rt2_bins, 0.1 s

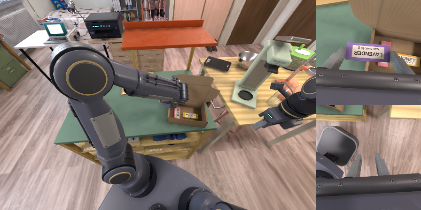R 415 -248 233, 7 5 -100, 61 -79 0, 30. L 448 149 144, 45 26 -86, 39 -92 -8, 97. Base. Camera 40 32 649, 56 27 -79, 43 -90 0

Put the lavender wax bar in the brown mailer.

0 128 128 128 128 128 128 186 138 112 125 127 124 125 52 128 128 128
